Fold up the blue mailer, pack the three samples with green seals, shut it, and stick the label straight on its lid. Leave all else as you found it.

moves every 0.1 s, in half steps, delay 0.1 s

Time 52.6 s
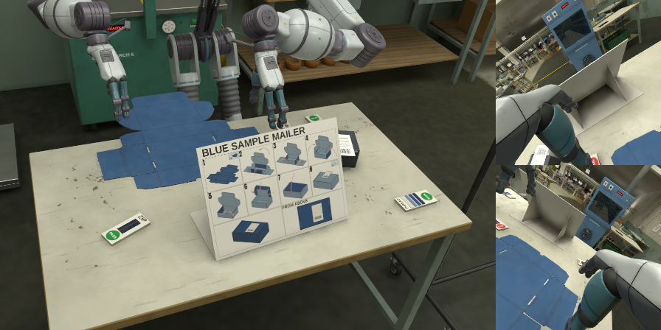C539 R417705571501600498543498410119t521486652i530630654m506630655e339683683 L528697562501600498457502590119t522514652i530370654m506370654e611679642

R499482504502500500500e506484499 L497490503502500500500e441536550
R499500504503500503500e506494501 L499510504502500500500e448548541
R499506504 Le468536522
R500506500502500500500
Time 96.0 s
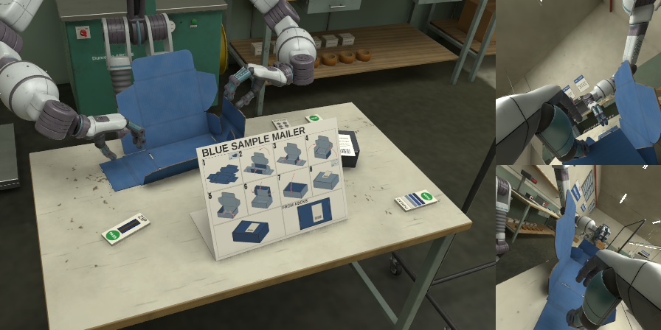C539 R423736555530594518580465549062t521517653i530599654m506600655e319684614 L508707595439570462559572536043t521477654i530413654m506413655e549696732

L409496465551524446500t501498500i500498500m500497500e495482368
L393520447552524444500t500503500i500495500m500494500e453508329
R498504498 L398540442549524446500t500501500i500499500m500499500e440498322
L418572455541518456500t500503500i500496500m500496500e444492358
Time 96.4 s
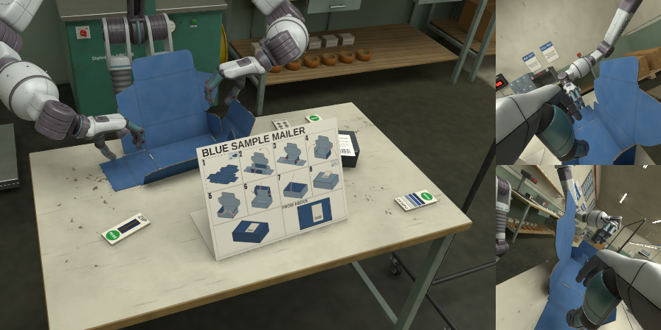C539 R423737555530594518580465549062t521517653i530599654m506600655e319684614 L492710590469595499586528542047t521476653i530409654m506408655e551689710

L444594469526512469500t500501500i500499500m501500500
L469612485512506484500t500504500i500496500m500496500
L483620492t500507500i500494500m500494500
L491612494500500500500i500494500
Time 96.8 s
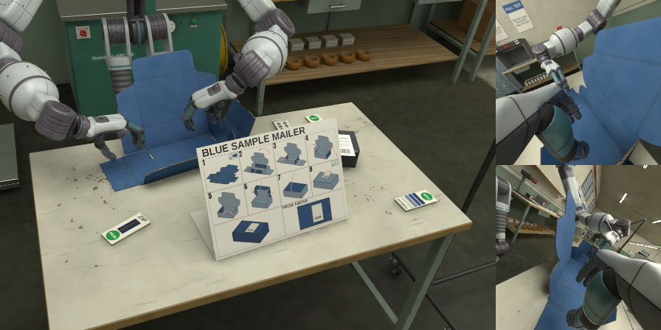C539 R423737555530594518580466549062t521517653i530599654m506600655e319684614 L482730584489598518592504538052t521478653i530406654m506405655e540690688

L492592492m500496500
L492578488498500500500
L492576490
L495552493
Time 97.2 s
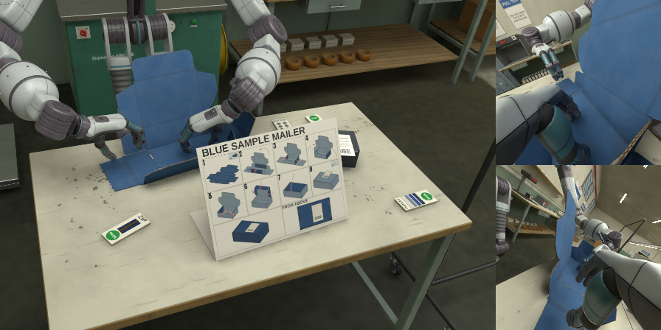C539 R423737555530594518580466549062t521517653i530599654m506600655e319684614 L480749582488598518593504538063t521484653i530401654m506401654e534696687

L500540500
Lm499498501
Lt496497500
Lt495496500m499497502
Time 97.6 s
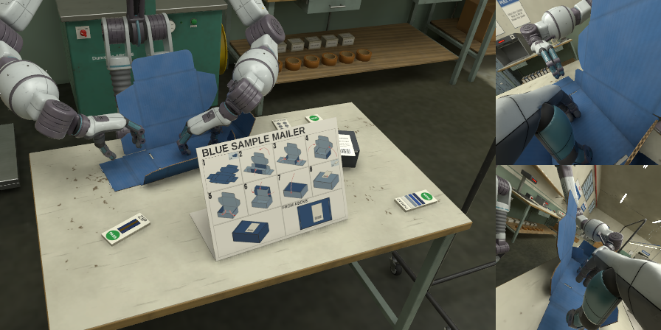C539 R423737556530594518580465549062t521517653i530599654m506600655e319684614 L479749581491598517593502538064t524486653i530401654m507402653e532696686

Lm498497503
R502500492 Lt494495500m498496503
R503498488
R503498488 Lt493494500m498496503
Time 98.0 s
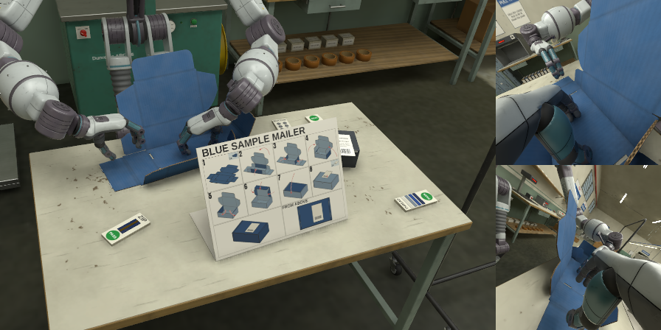C539 R423737556530594518580465549062t521517653i530599654m506600655e319684614 L479749581491598517593503538064t524486653i530401654m506402653e532696686

Lm498495503
R502502492 Lt493493500
Lt492493500m498495504
Lt492493500
R478502487506498501500t500502500i500498500m500497500 Lt492493500m498495504
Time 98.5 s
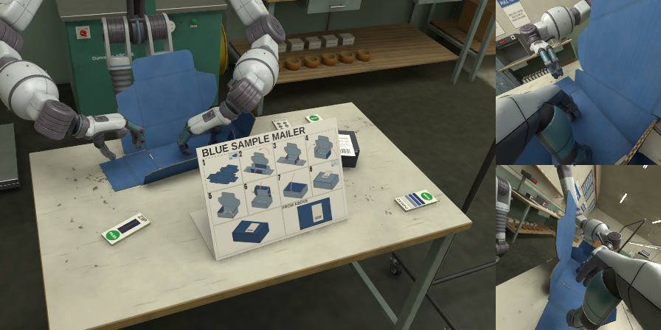C539 R423737556530594518580465549062t521517653i530599654m506600655e320684613 L480749581490598516593503538064t523486653i530401654m506401654e532696686

R429504471516494504500t500506500i500497500m500498500e492480488 Lt491492499m497494503
R398516479522492503500t500502500i500499500m500499500e485480493
R406538518526492504500t500503500i500497500m500497500e477498511 L502542500t491492499m498494503
R429550560528490504500t500504500i500496500m500495500e469514528
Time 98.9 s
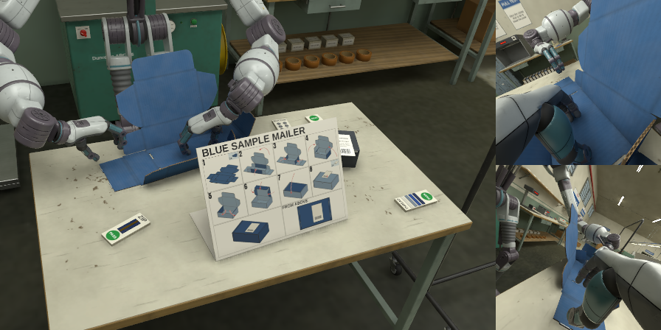C539 R408738554528592529578461549057t521520653i530597654m506598655e318681612 L480749581490598516592504538064t523485653i530401654m506401654e532696687

R446542584528490504500m500495500e459516536 Lt491491499m498493503
R485524585522492501500t500504500i500496500m500495500 Lt490491499
R549512573515494497500t500503500i500496500m500495500
R591508533509496496500t500503500i500496500m500495500 Lm498493503
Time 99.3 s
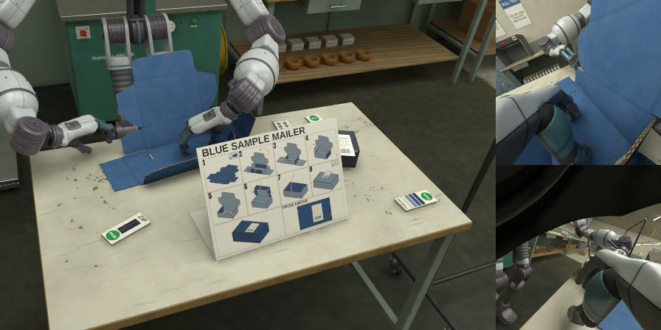C539 R400744573525586545576454546047t521524653i530592654m506592655e310684619 L480749581490598516592504538064t522485653i530401654m505401654e533696687

R594506464t500504500i500496500m500495500
R584506421t500504500i500496500m500495500e605498446 Lt490491499
R580508426t500504500i500496500m500496500e600492449 Lt490491499m499493503
R580510453500502500500t500504500i500496500m500495500e586498464
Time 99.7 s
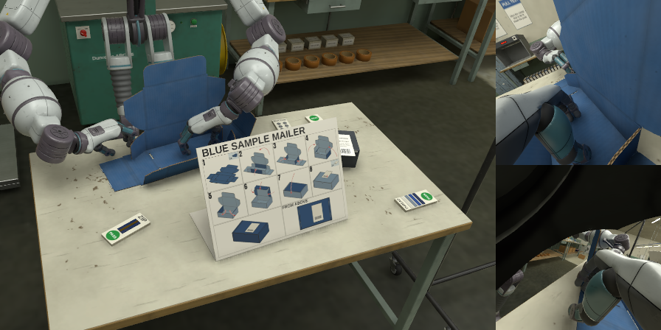C539 R418745567526584548574451546037t522528653i530587654m506585654e325688614 L480749581490598516592504538063t522484653i530401654m505400654e533696687

R585508478503502497500t500504500i500496500e574504480
R587506503503500495500t500504500i500496500m500495500 Lt495496499
R584506525t500504500i500496500 Lt497498499
R575506542t500504500i500496500m500496500 Lt498499500
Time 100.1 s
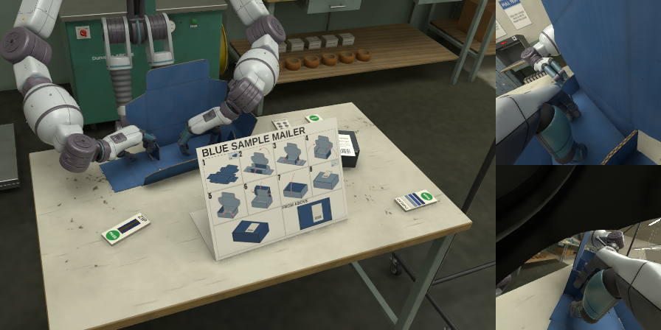C539 R436745565528582550573448544027t522533653i530582654m506578654e342689609 L480749581490598515592504538058t516479653i530401654m505400655e533696687

R565506558t500504500i500497501 Lt499500500m499493503
R551490538494504499500t500505500i500497501m500496500 Lt500501500
R534452477482510496500t500505500i500496500m500496500e475486492 Lt501502501m500493503
R502424420473514492500t499505500i500495500e462462477 Lt502502501
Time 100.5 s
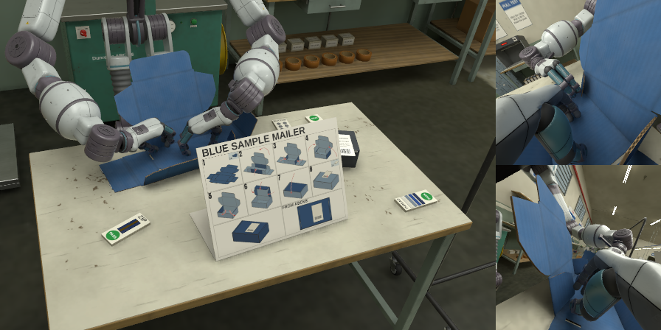C539 R449744574529584546574450545017t522538653i530576655m506575654e344694613 L480749581489598515592504538058t516479652i530401654m505400655e533696687

R458430404471516491500t499505500e444462483 Lt503503501
R425462407471516491500t500504499i500497499m500499500e431472499 Lt503504501m499493502
R411490404471516491500t501512496i500492497m500496498e433478505 Lt503505501
R410512402471516491500t500500499i500499500m500501500e447484506 Lt504506501
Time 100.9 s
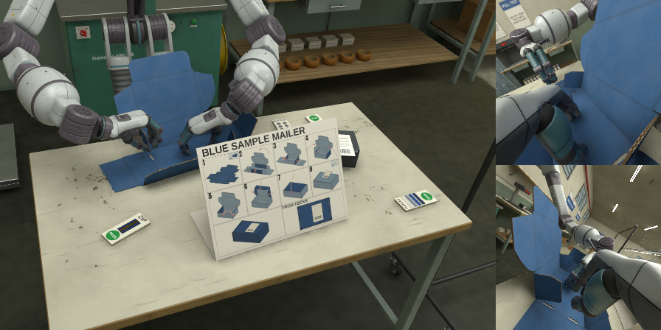C539 R439731555538590523576456547007t521544653i530571654m506572654e333686610 L480749580490598515593504538058t518480652i530401654m506401655e532696687

R412528398471514491500t500504499i500497500m500499500e459490507 Lt505506501
R431530415477512495500t501508498i500495498m500498499 Lt506507502
R464520453488506497500t502514495i500491496m500495498 Lt507507502
Rt499495502i500505501m500502501 Lt507508502m498491503
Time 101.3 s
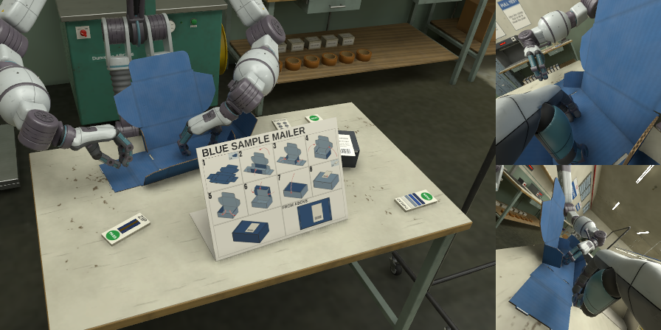C539 R422736536544590503578460548000t522551651i530566653m506569653e325684611 L480749580490598515593504537059t518480653i530401654m506401654e532696686

Rt499492503i500506502 Lt508508501
Lt508509501
Lt508509501
Lt508509501
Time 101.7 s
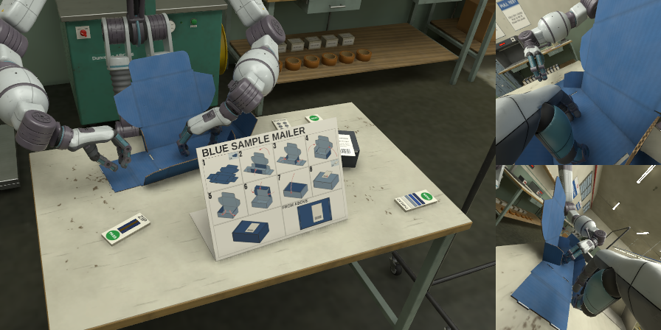C539 R422735535544590502578460548007t521545653i530572654m506572654e324684611 L479749580490598515593504537062t519481653i530401654m506398655e532696686

R503508497 Lt509510501m499496502
hold
R504508499 Lm499499501
Lt509510501
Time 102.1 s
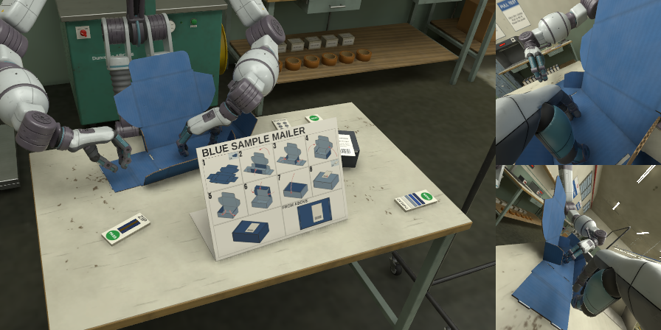C539 R422736535544590502578460548007t521544653i530572654m506572654e324684611 L479749580490598515593504537063t520482653i530401654m506396655e532696686

R503504497 Lm499500501
Lt510510500m499501501
R516516473500500502500 Lt506505500i500501500m499500500
R539538437 Lt503497500i500503500m500502500
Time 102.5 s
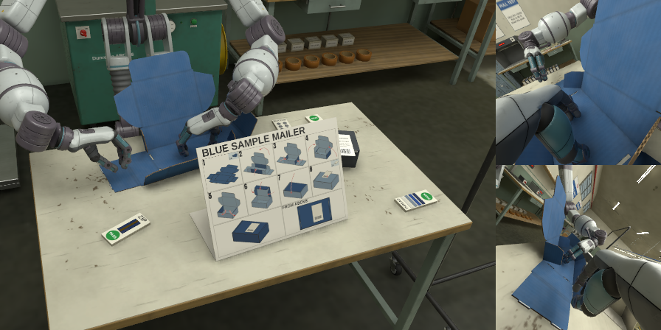C539 R422736535544590502579461548007t521544653i530572654m506572654e324684611 L479749580490598515593504536064t521484653i530401654m506397655e532696686

R557550419500500502500 Lt501490500i500506500m500504500
R558548425497500503500 Lt501485499i500508500m501506500
R552540434 Lt501487499
R554528463494500509500 Lt500491500i500501500
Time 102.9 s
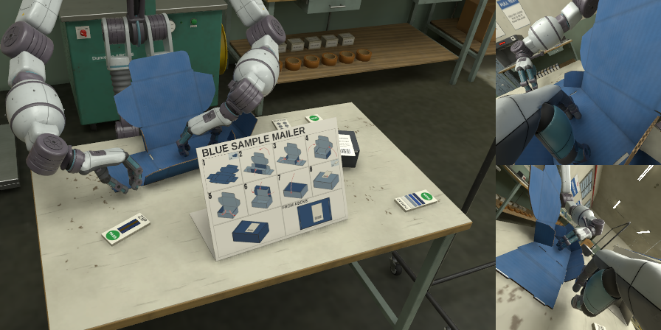C539 R433745521543590502578461548007t521544653i530572654m506572654e347681602 L480749580490598516593503537061t522481653i530408654m506393654e532696686

R566516507490500518500e513500499 Lt500494500i500497500
R570510543486502524500e463522518 Lt500498500i500495500
R529506570494502509500e422538536 Lt500499500i500495500m500507500
R477502591504500491500e389550555 Lt500499500
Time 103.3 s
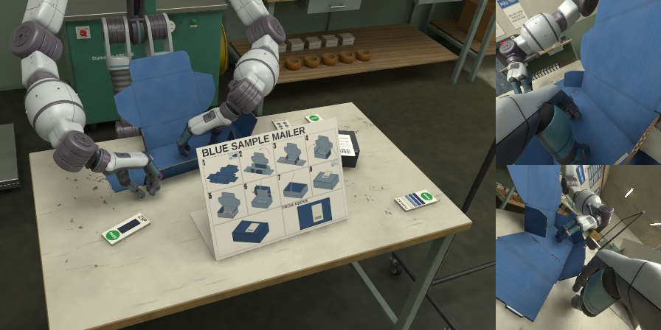C539 R445748524533594496582474550007t521544653i530572654m506572654e355679600 L480749580490598516593503537062t522482653i530405654m506394654e532696686

R456508595512500482500e392554562 L500540510t500499500i500498500
R474506588513500478500e421548558 Lt500499501i500498500
R507502577511498480500e454538549 Lt500497501i500499500m500505501
R532504575509498486500e475534539 Lt500494500i500501500m500505501
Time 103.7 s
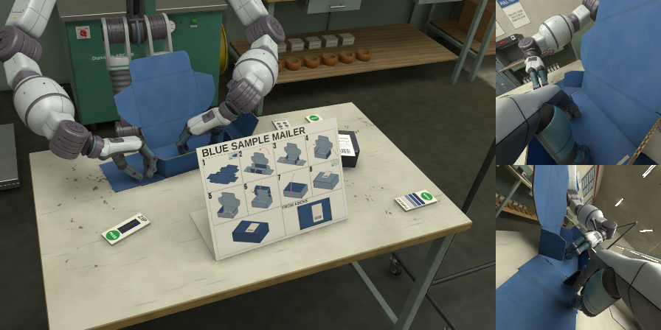C539 R439747543543590501579461548007t521544653i530572654m506572654e334689611 L479749580491598516593503538064t521484653i530402654m506396653e532696686

R551506563e496528526 Lt501491500i500504500m500506501
R563508549e513520513
R577502530e535514500
R584502517504500499500t500499500i500501500m499502500e548510495 Lt501495500i500499500
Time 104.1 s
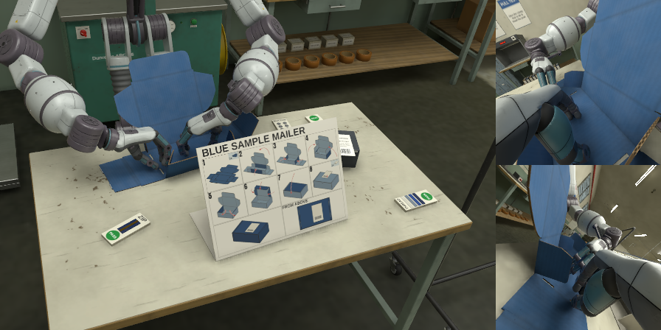C539 R451747556547588504577457547007t521544653i530572654m506571654e333695617 L480749580490598515593503538062t521482653i530405654m506395654e532696686

R542476516526514502500t500497500i500503500m499504500 Lt500496500i500498500m500506500
R480442516554532506500t500499500i500501500m499503501 Lt500498500i500497500
R433430507568544507500t500496500i500504501m500505501
R419440494574546507500t500499500i500501500m500503500e413484521 Lt500500501i500498500m500505501
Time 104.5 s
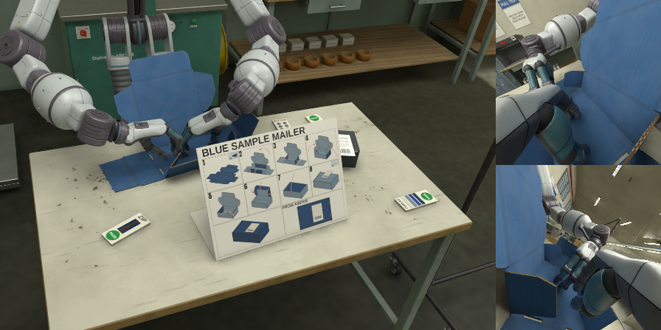C539 R455739560546586519584450523011t521542653i530574654m505575655e334695617 L480749580490598516593503537062t522482652i530403654m506395654e532696686

R413456468576546507500t500495500i500504500m500504500e425478516 Lm500505501
R412472445576546507500t500499500i500501500m500499500e438476511 Lt501497501
R422498439576546507500t500496500i500504500m500502500 Lt501495500i500502500m500505501
R438528447574546509500t501499500i500501500m501500500 Lt501493500i500503500
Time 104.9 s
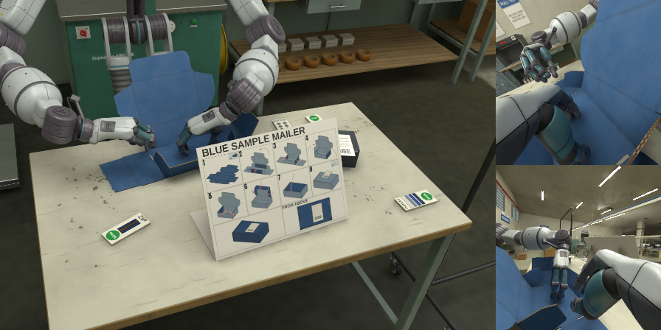C539 R437729554554571546584458467017t521539653i530577655m505577655e318691621 L480749580490598516593503538063t521483653i530402654m506396654e532696686

R472566463574546509500t500496500i500504500m500504500 Lm500506500
R501594476572544508500t500493500i500506500m500507500 Lt500495500i500501500m500505500
R513582489550530505500t500493500i500507500m500507500e516522512 Lt500496500i500499500
R508540494520514502500 Lt501498500i500498500
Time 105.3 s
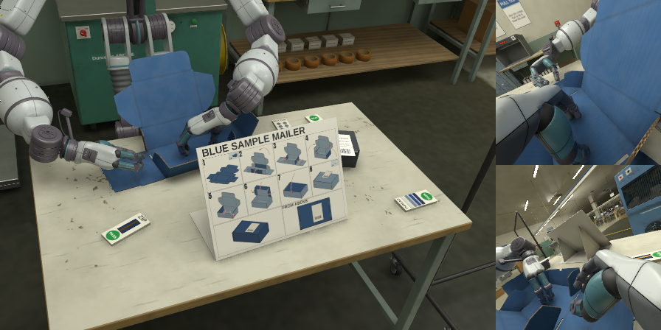C539 R432741549567545559569491428028t521534653i530582655m506583655e316693624 L480749580491598516593503538062t521483653i530405654m506396654e532696686

Lm500504501
R502506498500500502500 Lt500499501i500498500
hold
hold
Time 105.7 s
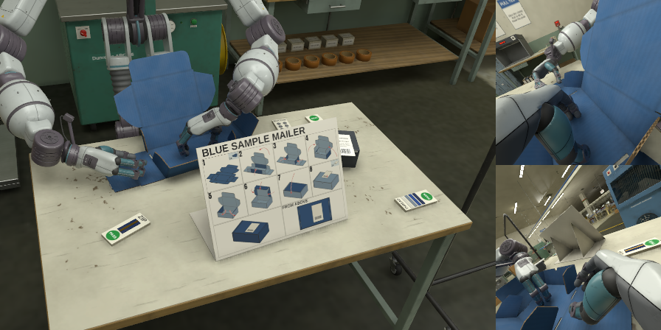C539 R433743548569544558567494426034t521531653i530585655m506586655e317694624 L480749580490598516593503538063t521483653i530402654m506396654e532696686

Rt500494501i500509500m500503500
Rt499472502i500526499m500518500
Rt500446492i500556487m500540495
Rt499441483i500560479m500558485
Rt499455478i500542481m500551481
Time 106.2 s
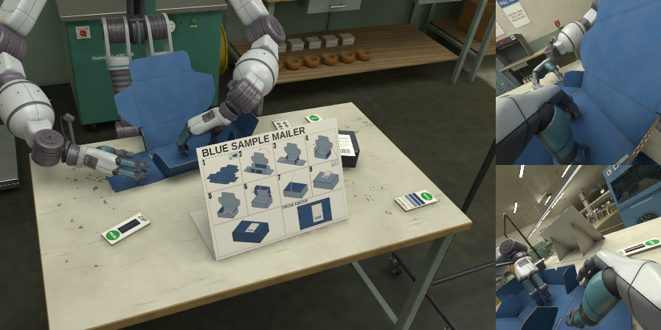C539 R433743548569544558567494426084t520504655i530613653m506604654e317694624 L480749580491598516593503538063t521483653i530402654m506396654e532696686

Rt499474482i500521487
Rt501489490i500509493m500514491
Rt502495495m500508494
hold
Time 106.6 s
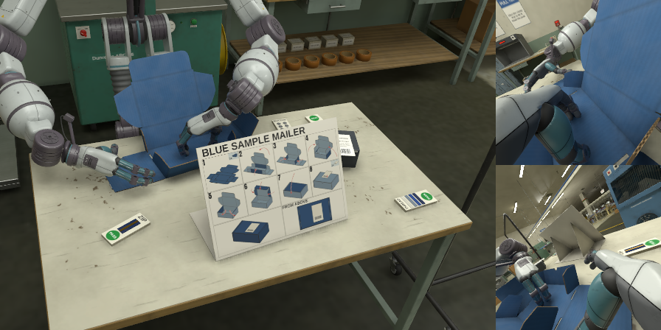C539 R433743548569544558567494426119t520457632i530658632m506655636e317694624 L480749580491598516593503538063t521483653i530402654m506396654e532696686

Lt501496500i500501500m500505501
Lt501495500i500502500
R516514504
R532526513 Lt500496500
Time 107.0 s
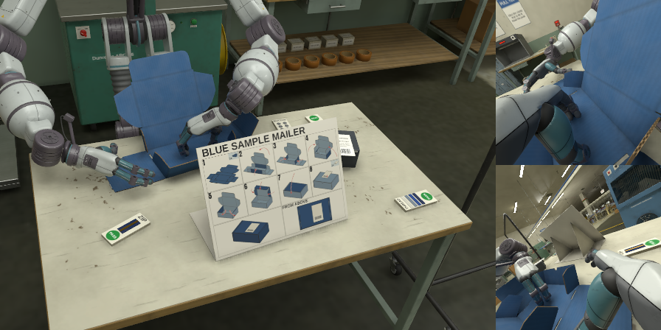C539 R433743548569544558567494426119t522455630i530660630m506660632e317694624 L480749580491598516593503538063t521483653i530403654m506396654e532696686

R541534520500498500500 Lt500497500i500499500
R541532520 Lt500498500m500504500
R544524522 Lt500499500i500498500
R546516525 Lm500504501
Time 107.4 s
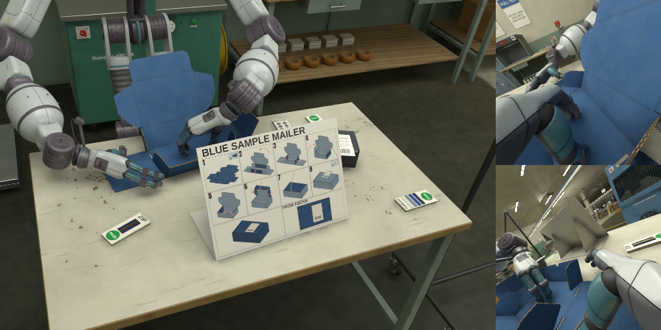C539 R440748552568544559568493427119t522455630i530660630m506660632e322698625 L480749580490598516593503538063t521483653i530403654m506396654e532696686

R544508522e508506502 Lt500498501
R540506523 Lt500496501i500501500m500505501
R515504532 Lt501495501i500502500
R486504544500500500500
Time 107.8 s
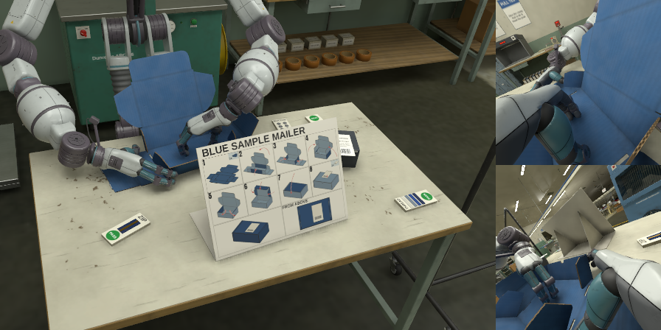C539 R449750558568544559568493427119t522455630i530660630m506660632e324699626 L480749580490598516593503538063t521483653i530402654m506396654e532696686

R481504539500506500500
R497504524500516500500 Lt500497500
R513506515500522498500i500498502 Lt500498500i500499500m500504501
R518506512500524498500
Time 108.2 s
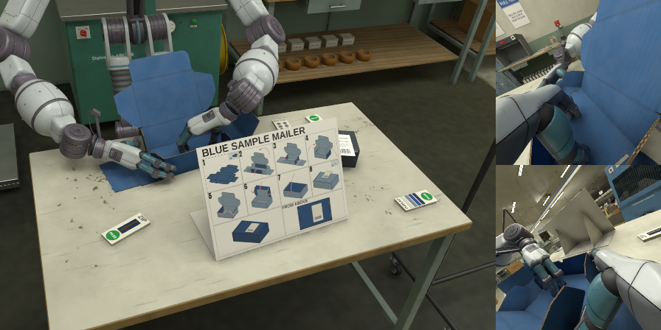C539 R447750565571544555563493423119t522455630i530662628m506660632e316700632 L480749580491598516593503538062t521483653i530404654m506396654e532696686

R514506511500518500500 Lt500499500i500498500
Rt501502501m500499501
R512506503t501505504m500495505 Lt501496501i499500500
Rt502506504i501499501 Lt501493501i500502500m499503501
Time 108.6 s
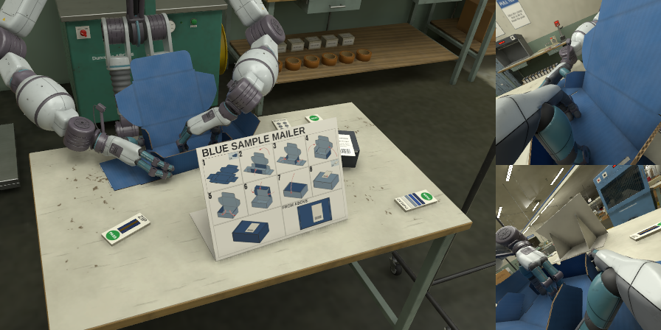C539 R448750567577544547555493417119t520455630i529661630m506660632e312701636 L479749580491598516593503537064t521485653i530402654m507398654e532696686

Rm500495505
Rm500495504
Rm500499500 Lt501495500
Rt501505504 Li500499500
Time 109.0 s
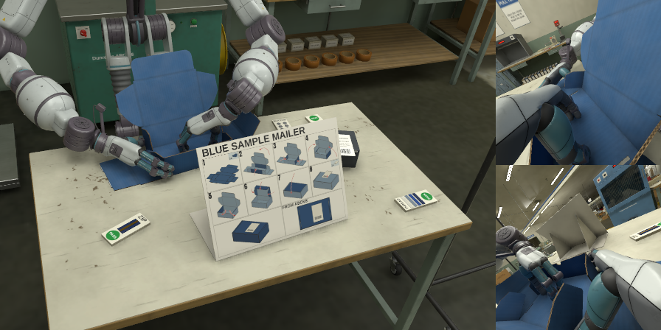C539 R448750566577544547555493417119t520456630i529661630m506655637e312701636 L479749580491598516593502537063t521484653i530404654m507398654e532696686

Lt501496500m499502501
Lt501497500i500498500
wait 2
Lt501495500i500501500m499503501
Rt501504503i500495503m500498501 Lt501493500i500502500
Rt501509507i500491505m500496502
Rt501512508i500490506m500495502
